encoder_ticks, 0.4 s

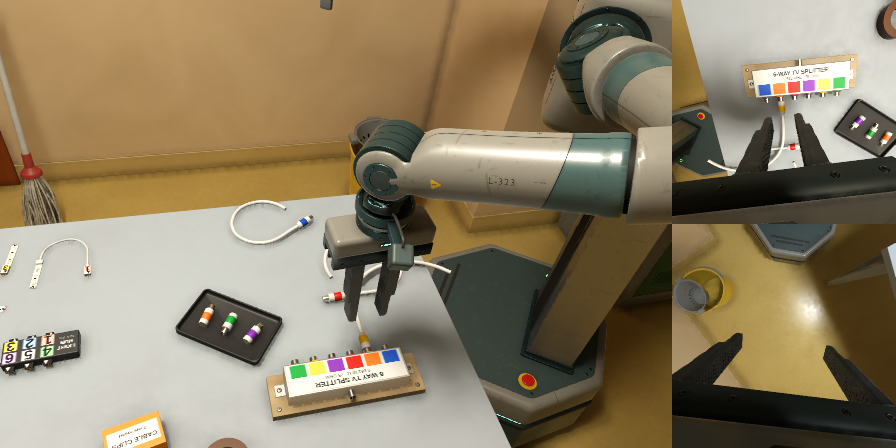R joints 108 11 -87 83 -73 98 -106, 602 24 256, 0 0 -100, 0 100 0, 128. L joints 50 118 -64 116 102 -73 -49, 274 662 98, 0 0 -100, 77 64 -1, 34. Torso joints 611. Camera 166 1143 719, 24 -68 -69, -91 -40 8
3273,2171,1061,2990,1212,3168,839,128,2612,3387,1324,3366,3207,1215,1486,34,611

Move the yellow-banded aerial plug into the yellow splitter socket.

3273,2171,1061,2991,1212,3168,839,128,2611,3382,1276,3372,3182,1261,1455,34,612
